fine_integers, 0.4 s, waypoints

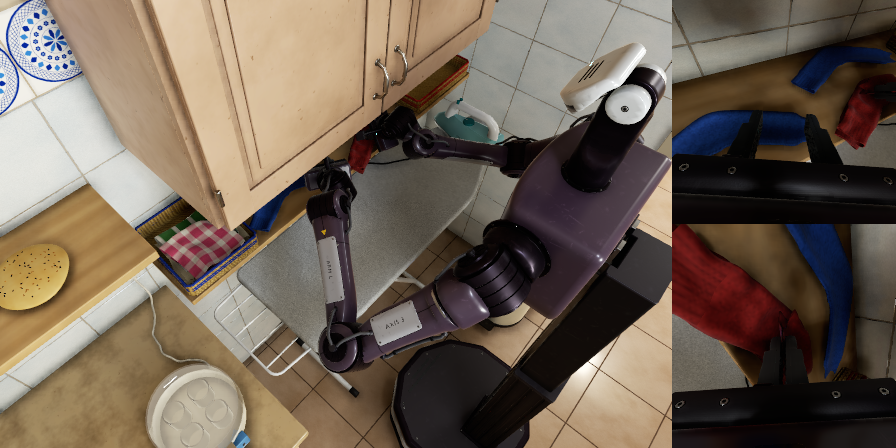R 636 -133 1163, 64 -21 -74, 71 -23 67, 3. L 618 94 1229, 75 -43 -50, -50 -87 0, 44. Base. Camera -4 674 2140, 41 -42 -81, -73 -68 -2
63554,-13292,116263,20129,14652,5642,322,61807,9405,122874,24304,-6511,14070,4428,0,0,0

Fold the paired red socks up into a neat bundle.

63138,-13182,116191,20344,14827,5435,39,61819,9424,122860,24312,-6515,14068,4428,0,-7,-2
